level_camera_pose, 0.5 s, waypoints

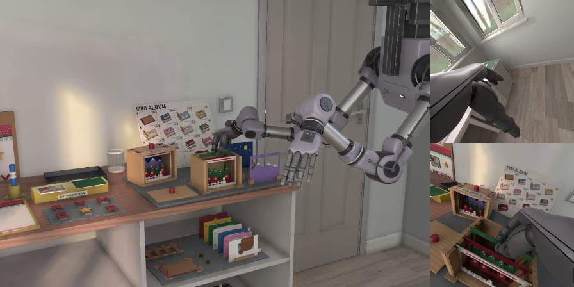R 1 591 2161, -35 93 -8, -52 -12 84, 1, tips 15 36 124, 21 53 125, 5 51 125, -12 42 57, -28 39 51. L 214 456 1399, -14 99 -5, 40 10 91, 96, tips 15 12 123, 26 -105 124, 5 -106 125, -16 -106 122, -40 -102 103. Base. Camera 747, 0 25 97, 100 0 0
R500648790465593492448488584001t500500500i500500500m500500500r500500500l500500500 L554614600486599495540510591096t500500500i500500500m500500500r500500500l500500500 B500500500

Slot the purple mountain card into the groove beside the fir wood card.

R517640795467594493449488585022t500491500i501513500m500514500r500498506l501498505
